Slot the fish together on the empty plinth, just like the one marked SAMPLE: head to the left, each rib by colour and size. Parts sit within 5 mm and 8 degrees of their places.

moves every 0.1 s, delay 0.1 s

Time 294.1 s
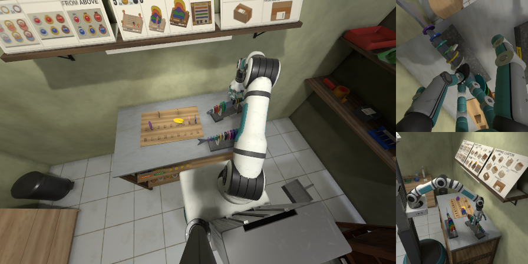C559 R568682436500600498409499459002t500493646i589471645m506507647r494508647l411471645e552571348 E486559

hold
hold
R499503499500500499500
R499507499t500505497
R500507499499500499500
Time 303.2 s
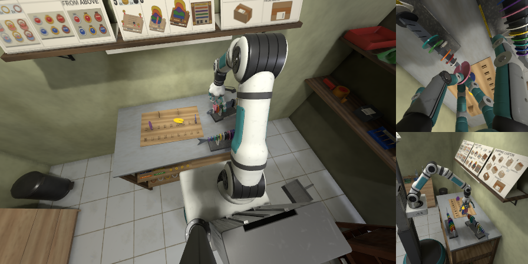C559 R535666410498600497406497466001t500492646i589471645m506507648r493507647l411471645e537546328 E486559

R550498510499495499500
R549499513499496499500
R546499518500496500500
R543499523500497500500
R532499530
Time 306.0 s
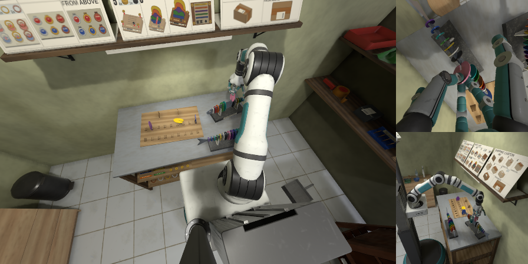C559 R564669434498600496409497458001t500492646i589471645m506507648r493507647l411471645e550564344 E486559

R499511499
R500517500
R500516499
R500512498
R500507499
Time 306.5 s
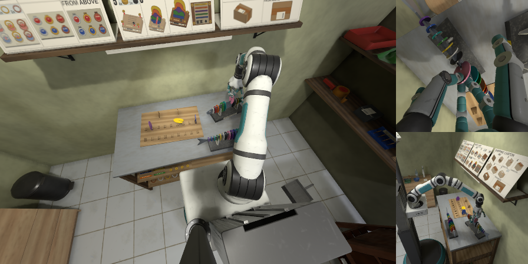C559 R563676434497600494409495459001t500492646i589471645m506506648r494507647l411471645e550568347 E486559

R500504499
R500504499
R500506499
R500505499
R500504498
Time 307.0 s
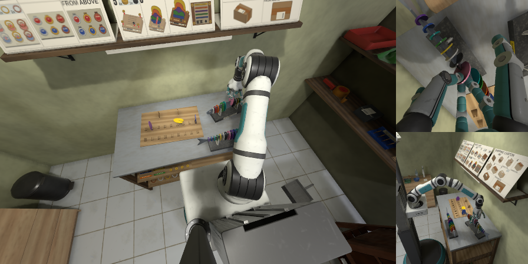C559 R563679434497600495409495459001t500492646i589471645m506506648r494507646l411471645e550569348 E486559

R500504498
hold
Rt500506497m494494496
hold
hold
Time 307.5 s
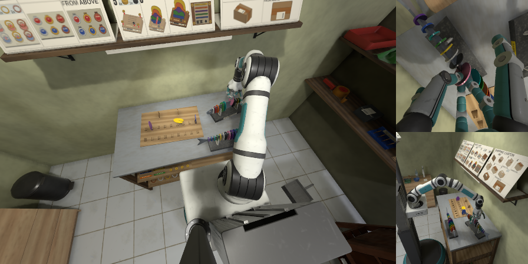C559 R563680434497600494409495459001t500491647i589471645m506505648r494506646l411471645e550570348 E486559

R500498499
R500496499
hold
hold
hold
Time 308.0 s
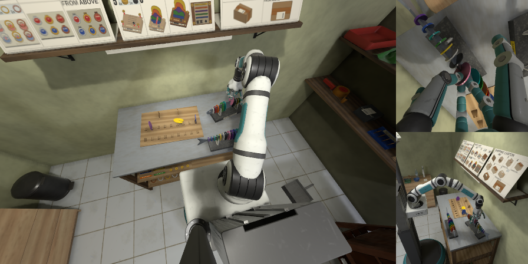C559 R563679434497600494409495459001t500491647i589471645m506506648r493506646l411471645e550569348 E486559

hold
hold
R499499499501501498500
R499499499501502496500
R499499499501501497500
R500500498
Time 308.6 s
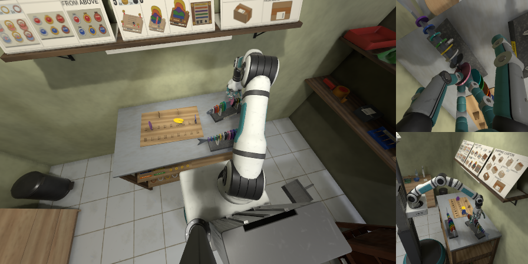C559 R563679434501600496408499460001t500491647i589471645m506506648r493506646l411471645e549569347 E486559

R500502499
R500503499
R500503499m494493494
R501503499
Rm494494495
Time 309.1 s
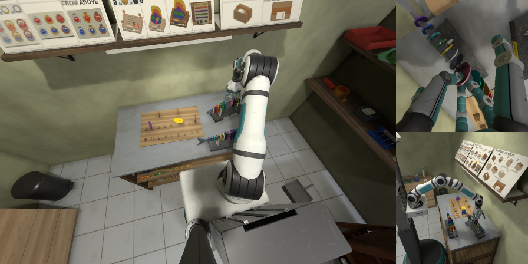C559 R563681434501600496408499460001t500491647i589471645m506505647r493506646l411471645e549569348 E486559

hold
hold
hold
hold
R500502499
R500506499
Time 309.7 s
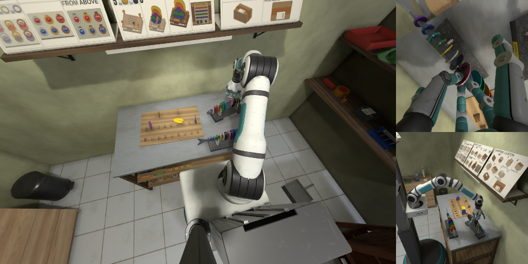C559 R563682434501600496408499460001t500491647i589471645m506506647r493506646l411471645e549570348 E486559

R500506499
R500503499
hold
hold
hold
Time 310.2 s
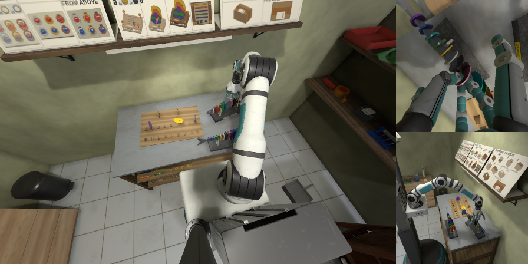C559 R563684434501600496408499460001t500491647i589471645m506506647r493506646l411471645e549571349 E486559

R500500499t500503499m497497498r503498499
Rt500501500m500499500r500499500
R500500499t500499500m500501500r500501500
Rm500501499r500501499
Rt500499499m500501499r499501499
R500497499t500499499m500501499
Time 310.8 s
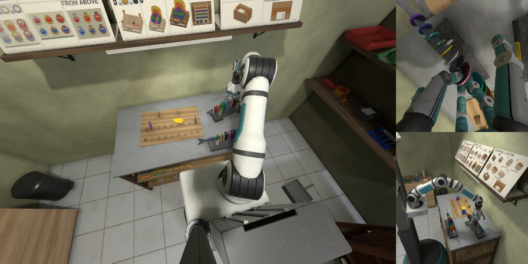C559 R563684434501600496408499460004t500489647i589471645m507507648r493508647l411471645e549571349 E486559

R500493499t500495500i502499499m502504500r498503500l498500499
R500489499t500496500i512496493m502505499r499503500l489497494
R500485498i513496492l484495491
R500483499i513496492m501502500l486495491
R500486499i512496491r500501500l489496492
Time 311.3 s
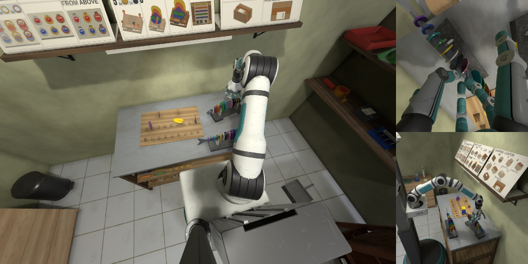C559 R563679434501600496408499460012t500485647i599468640m509511646r491510646l399467638e549568347 E486559

R498489499i511496491l491497493
R486491495l493498494
R472492491
R460494488501501500500
R452495486501502500500i501500499
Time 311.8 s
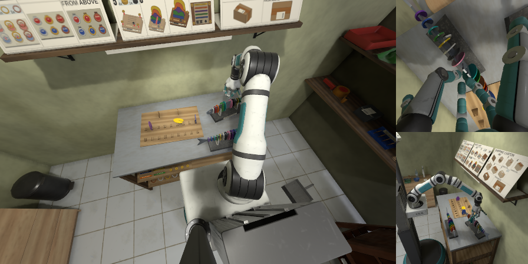C559 R555674431501600496408500460013t500485647i612464630m509512647r491511646l388464630e544562343 E486559

R448496484501502500500l499500499
R448498484501502500500
R448499484502503501500
R448499485502503501500
R448498484501502501500
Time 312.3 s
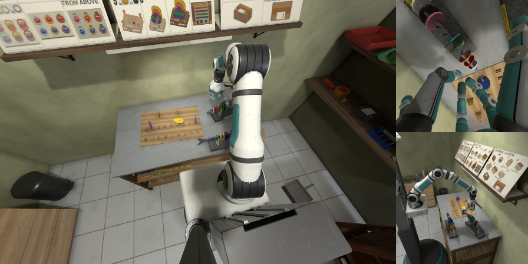C559 R526673423501600499406501465013t500485647i612464629m509512647r491511646l387464629e531555337 E486559

R449499484501502501500
R449499485502503501500
R448499485502503501500
R448499484502503502500
R449500484
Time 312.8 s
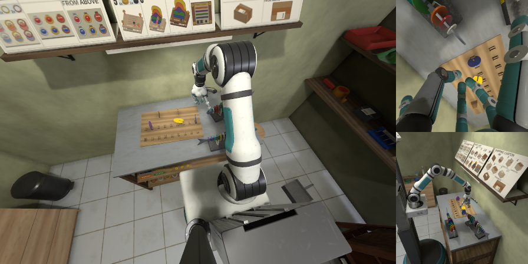C559 R497673415500600502405501470013t500485647i612464629m509512647r491511646l387464629e520553332 E486559

R450500484501502501500
R449500485502503501500
R449501485502503501500
R449502485502503501500
R449503485
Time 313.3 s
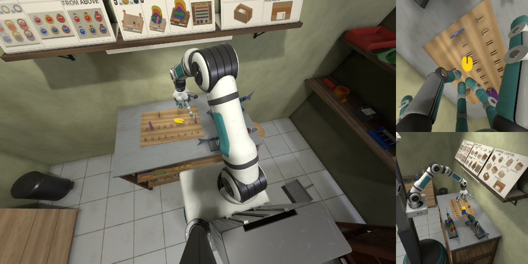C559 R468674407500600506403501475013t500485647i612464629m509512647r491511646l387464629e507554329 E486559

R449504484501502501500
R450505484502503502500
R450506485502503502500
R450508485502503501500
R450510485502502501500
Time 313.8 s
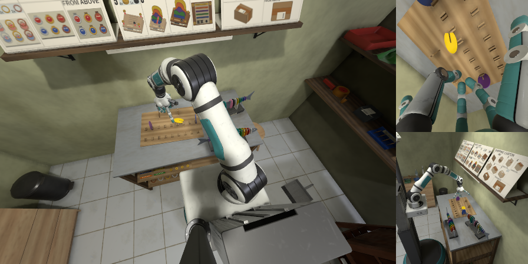C559 R439677399499600509402501480013t500485647i612464629m509512647r491511646l387464629e493561327 E486559

R451513485501501501500
R453516486
R459522488
R468526490
R481525493
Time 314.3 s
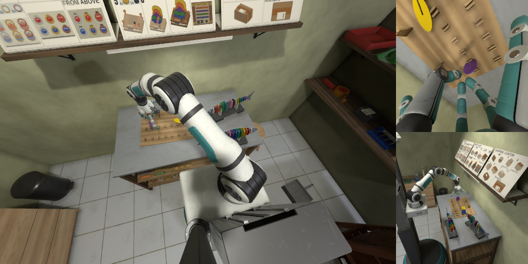C559 R414688392499600510402501482013t500485647i612464629m509512647r491511646l387464629e480576326 E486559

R492520496
R498510498
hold
hold
R502499500
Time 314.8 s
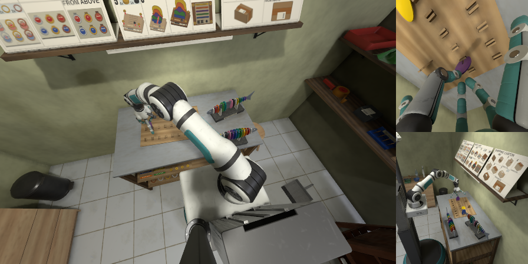C559 R409695390498599510402500481013t500485647i612464629m509512647r491511646l387464629e477580327 E486559

hold
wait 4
R502498499
hold
hold
hold
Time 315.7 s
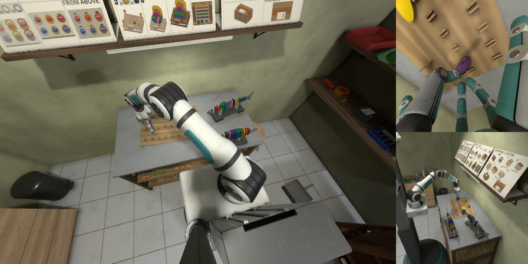C559 R410695391498599510402500481013t500485647i612464629m509512647r491511646l387464629e478580327 E486559

R502507500
R502515500500501500500
R501514499
R501507499
R501503499
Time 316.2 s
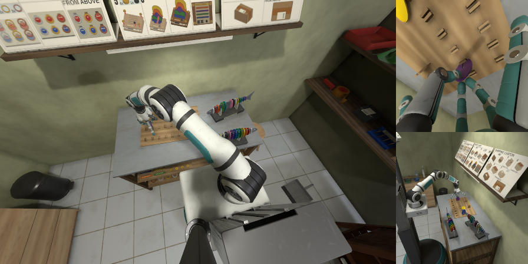C559 R410701391498599510402500482013t500485647i612464629m509512647r491511646l387464629e477584328 E486559

hold
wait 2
R502499499t500503500m497497499r502498500
R502500499t500505500m496496499r503497500
Rt500505500m497496500
Rt500505500m497496500r503496500
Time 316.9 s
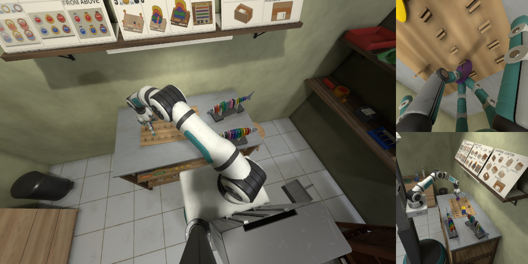C559 R410702391498599510402500482007t500488647i612464629m507509647r492510647l387464629e476584328 E486559

Rt500505500m497496500r503496500
Rt500505500m495494502r504496501
Rt500502499m497496500
R501498499t500505496i498501502m496495495r504496496l502501502
R501496499t500507495i494502505m494494492r505494494l505501504
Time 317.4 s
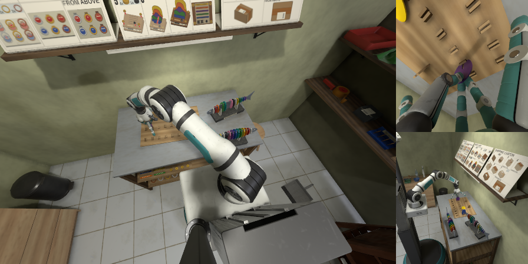C559 R410701391498599510402500482002t500491648i612464629m506507651r493507649l387464629e476584328 E486559

R501493499l506502505
R501488499t500508496i494502505m493493494r506494495l506502505
R501484500i494502505m494493495l506502505
R501482500i494502505l506502505
R502483499i494502504r505494496l506502504
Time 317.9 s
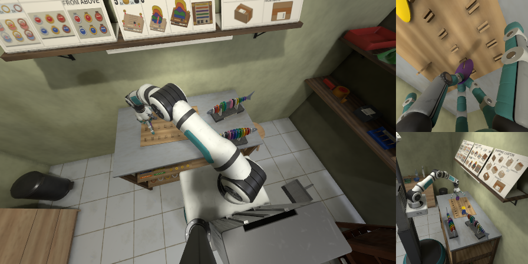C559 R410696391498599510402500482001t500493647i604466636m506507648r494507647l395466636e478580327 E486559

R501490499i494502504l506502504
R501496499i493502504l507502504
Ri493502504l507502504
Ri493502504l507502504
R502496500i494502503l505502503
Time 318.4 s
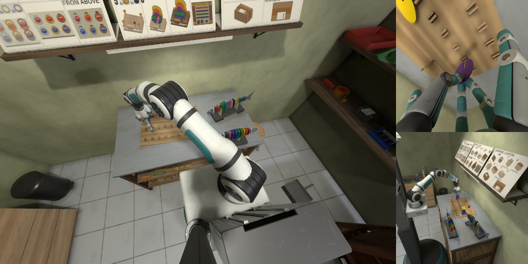C559 R410693391498599510402500482001t500493647i595469642m506507648r494507647l405469642e478579326 E486559

R504486500m494493496l505502503
R508474501
R518464504
R528461507501499500500
R538464509501497501500
